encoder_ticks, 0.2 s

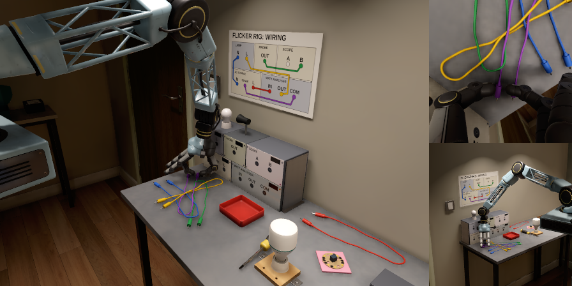R joints 16 72 29 83 -32 40 -109, 771 75 20, -12 13 -98, -65 74 18, 17, tips 0 -21 158, 30 122 159, 0 19 160, -30 123 159. Torso joints 678. Base. Camera -19 -688 620, 71 59 -38, 64 -77 -1
2227,2864,2374,2992,1685,2504,813,17,0,-21,158,30,122,159,0,19,160,-30,123,159,678,0,0,2048

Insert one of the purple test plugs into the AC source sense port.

2224,2877,2368,2985,1680,2493,814,17,0,-21,158,30,125,157,0,18,160,-30,125,157,678,0,0,2048
